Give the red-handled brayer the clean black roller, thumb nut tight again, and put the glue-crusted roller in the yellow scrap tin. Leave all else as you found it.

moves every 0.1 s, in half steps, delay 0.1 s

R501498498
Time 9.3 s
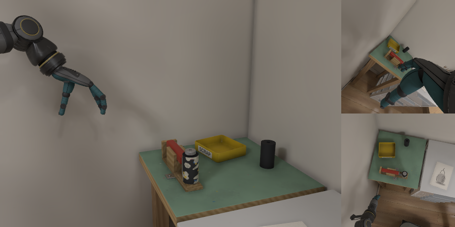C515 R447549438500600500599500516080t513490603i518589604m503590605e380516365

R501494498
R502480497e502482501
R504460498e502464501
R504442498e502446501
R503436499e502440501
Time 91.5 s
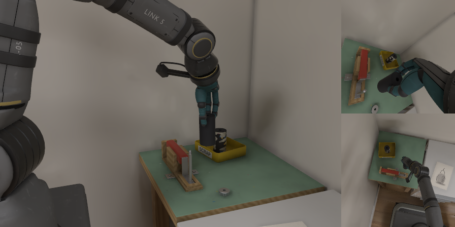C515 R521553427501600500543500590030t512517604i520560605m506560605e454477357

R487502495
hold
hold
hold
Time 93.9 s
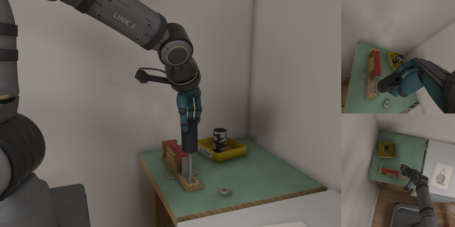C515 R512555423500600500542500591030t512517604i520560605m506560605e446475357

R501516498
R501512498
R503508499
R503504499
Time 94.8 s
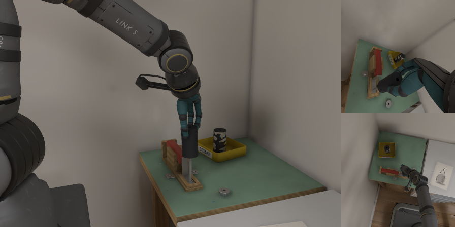C515 R513558424500600500542500591030t512517604i520560605m506560605e448476357

R505556499
R504566498
R501566498
R499560497
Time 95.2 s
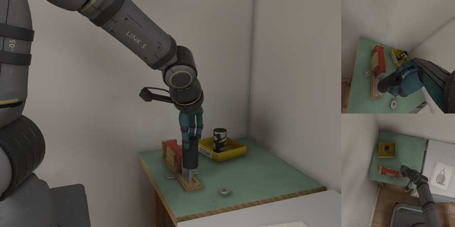C515 R513568423496600501542501591030t512517604i520560605m506560605e456477357

R501546498
R501534498t501509498i500495499m499497499
R501520498t500503500i500498500m500499500
Rt500499500i500501500m500501500
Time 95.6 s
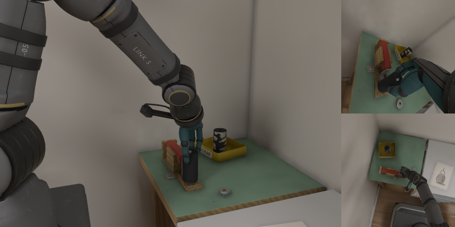C515 R513574423496600501542501591031t512517604i520560605m505560605e461478356

Rt500499500i500502500
Rt500498500i500502500m500502500
Rt500498500i500502500m500502500
hold
Ri500502500
Rt500501500m500501500
hold
Rm500501500
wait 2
R500488500499494497500t500499500i499502500m500502500
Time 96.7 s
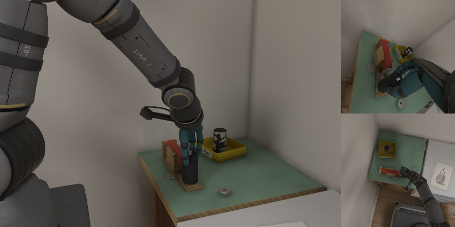C515 R513575423497600501542501591037t512514605i521564606m506564605e462478356

R500476500500488493500
R500456500500478493500i500501500
R501444498500468496500
R504442498499460497500
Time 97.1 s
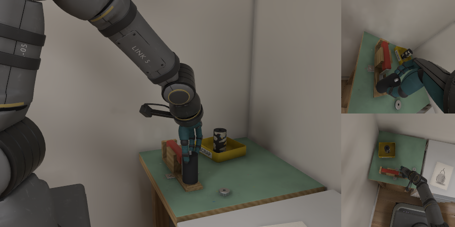C515 R513570423500600500536500593039t512513605i520565606m506566605e458477356

R510448494500456500500t500503500i500497500m500497500
R517464491500452500500t501504500i500498500m500499500e531508483
R527478486499452502500t501508499i499496499m500497499
R541488478500452500500t500501500i500499500m500499500
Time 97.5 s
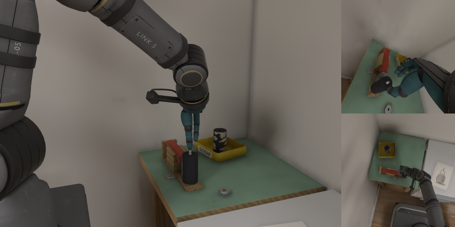C515 R514563423500600500512500599035t513516605i520563606m506564605e461478354

R556494472500452500500t500504500i500497500m500497500
R564498466502452501500t500498500i500499500m500498500
R565504464500452500500m500499500
R560512466500452500500
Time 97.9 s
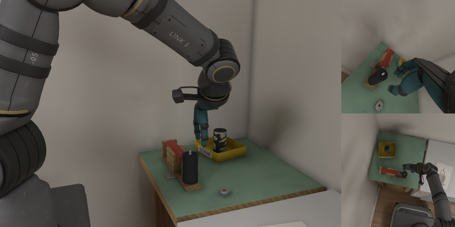C515 R523562419500600500485500599030t513519604i520561605m506562605e473483351

R552524470500454500500t500499500i500501500
R541544478500452500500
R530564485500452500500
R517582491500454500500
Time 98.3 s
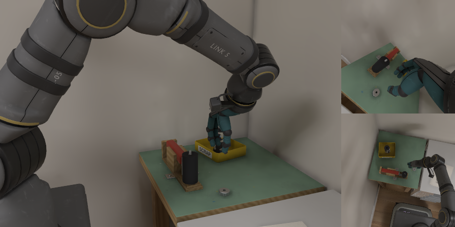C515 R531566414500600500460500592032t513517604i520562605m506562605e486492350

R508588495500456500500
R501580498500462500500
R500562500500470500500
R500540500
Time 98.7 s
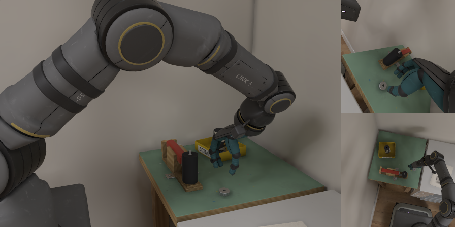C515 R532578414500600500441499581032t513517604i520562605m506562605e493500352

R500520500498490499500
hold
hold
hold
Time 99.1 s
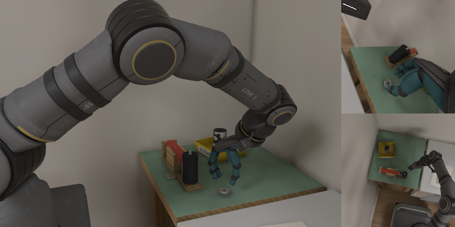C515 R532583414500600500434500576032t513517604i520562605m506562605e495503353

hold
hold
R501500498
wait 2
R500514500
R500526500
R500534500
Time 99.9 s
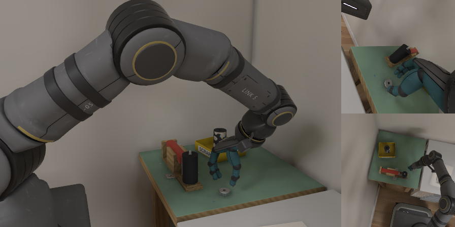C515 R532584414500600499434500576032t513517604i520562605m506562605e496503353

R500530500
R501526498
R501524498
hold
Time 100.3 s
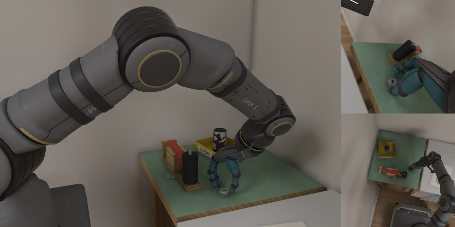C515 R532590414500600499434500575032t513517604i520562605m506562605e497506353

hold
R500502500
Rt500502500i500498500m500498500
Rt500505500i500496500m500496500
Ri500496500m500495500
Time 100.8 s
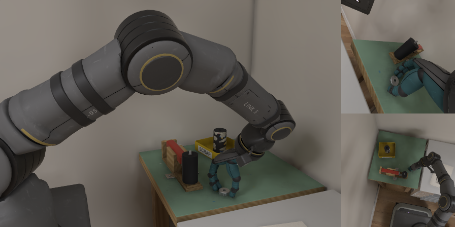C515 R532591414500600499434500575030t513518604i520561605m506561605e498507353

Rt500504500i500496500m500496500
Rt500504500i500496500m500496500
Ri500496500m500496500
Rt500499500i500495500m500498500
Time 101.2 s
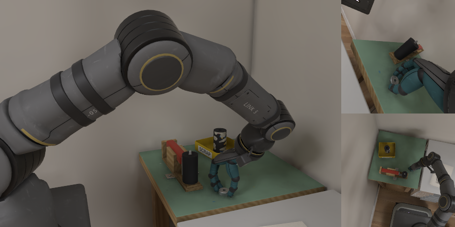C515 R532591414500600499434500575021t513522604i520556605m506556605e498507353

Rt500502499i500499499
Rt500507498i500498499m500498499
Rt501513497i499497499m500496498
Rt501511497
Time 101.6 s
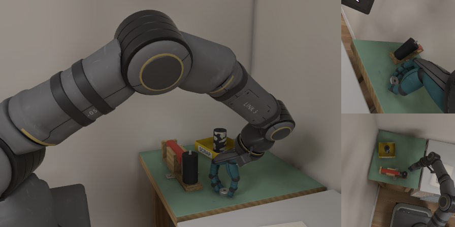C515 R532591414500600499434500575020t513523604i520555605m506555605e498507353

Rt501510498i499495499
Rm499495499
Rm499495498
hold
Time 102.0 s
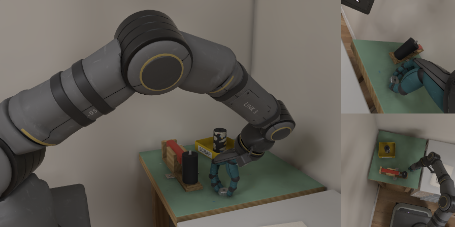C515 R532591414500600499434500575018t513524604i520555605m505555605e498507353

hold
R501482498
R501464498
R500434500
